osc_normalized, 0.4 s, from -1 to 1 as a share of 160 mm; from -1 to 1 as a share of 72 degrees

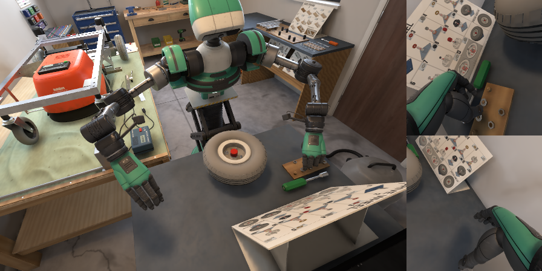R 583 -436 194, 0 0 -100, 89 46 0, 95, tips 15 -8 124, 21 102 126, 4 102 125, -12 103 122, -27 100 104. L 617 155 52, 13 7 -99, -76 65 -6, 12, tips 15 -28 125, 16 -65 126, 6 -43 74, -10 -40 66, -22 -39 60. Base. Camera 939 -349 690, -70 20 -69, 34 94 -7

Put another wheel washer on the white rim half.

[0.000, 0.000, 0.000, 0.000, 0.000, 0.000, -0.99, 0.000, 0.000, 0.000, 0.000, 0.000, 0.000, 0.000, 0.000, 0.000, 0.000, 0.000, 0.000, 0.000, 0.000, 0.000, 0.004, -0.001, -0.137, 0.000, 0.000, 0.000, 0.75, 0.000, 0.000, 0.000, 0.000, 0.000, 0.000, 0.000, 0.000, 0.000, 0.000, 0.000, 0.000, 0.000, 0.000, 0.000, 0.000, 0.000, 0.000]
